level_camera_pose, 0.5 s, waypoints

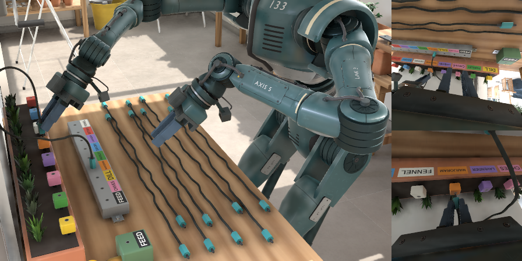R -358 548 1078, -56 71 -43, 61 0 -79, 14. L -82 529 978, -70 70 -10, 14 0 -99, 24. Base. Camera 688, 0 46 89, 100 0 0
R411637520444571457561500421014 L480632494430570490514500401024 B500500500

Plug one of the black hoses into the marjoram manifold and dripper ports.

R411640519444571457561500421000 L480632495
